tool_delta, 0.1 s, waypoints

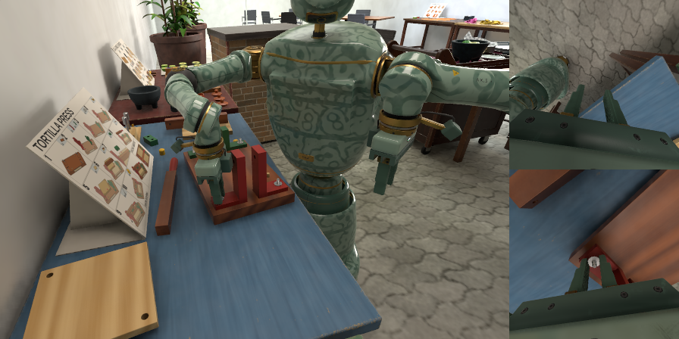R -101 425 593, 7 100 2, 11 -3 99, 20. L 257 340 505, 0 100 0, -65 0 -76, 36. Base. Camera 483, -2 51 86, 100 3 0

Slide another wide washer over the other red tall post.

R500500500499501502512 L500501499500499501500 B500500501
